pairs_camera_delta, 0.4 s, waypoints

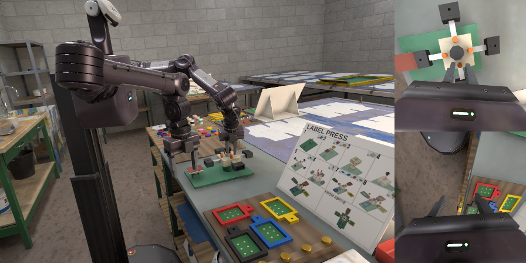R -41 129 835, 9 95 29, 81 -24 53, 70. L 161 88 1181, 8 84 54, 99 -11 2, 24. Base. Camera 575, -9 -95 -29

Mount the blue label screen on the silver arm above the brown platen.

R: position x=+0 y=+0 z=+0 | L: position x=-42 y=-64 z=+27 rotation rx=-0.9 ry=+0.1 rz=+0.1 | base forward=+0 left=+0 turn_left=+0.0
